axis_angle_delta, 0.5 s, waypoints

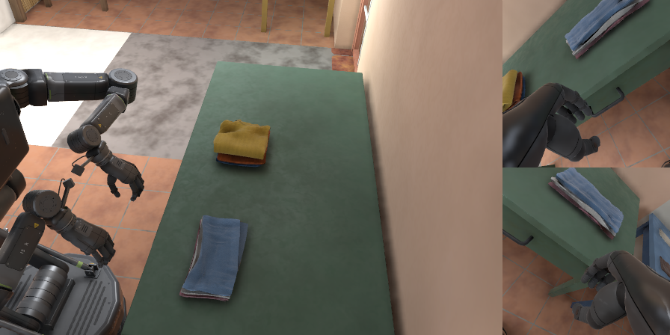R 383 -148 874, -9 -1 -100, 100 0 -9, 34, tips 15 22 124, 21 72 125, 4 71 125, -12 72 121, -28 73 109. L 386 77 870, -6 -2 -100, -100 0 6, 34, tips 15 -22 124, 21 -71 125, 4 -71 125, -13 -72 122, -27 -74 109. Base. Camera 872 -815 1878, -7 73 -68, 99 12 2

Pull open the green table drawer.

right position: 0.0 0.1 0.0; gripper: 3.5; thumb: 0.0 0.0 0.0; index: 0.0 0.1 0.0; middle: 0.0 0.0 0.0; ring: 0.0 0.0 0.0; little: 0.0 0.0 0.1
left position: 4.1 0.2 -10.0; rotation: -0.49 -0.87 -0.11 33.0; gripper: 3.3; thumb: 0.0 0.0 0.0; index: 0.1 0.0 0.0; middle: 0.0 0.0 0.0; ring: 0.0 0.1 0.0; little: 0.0 0.1 0.0
base: 0.0 0.0 0.0
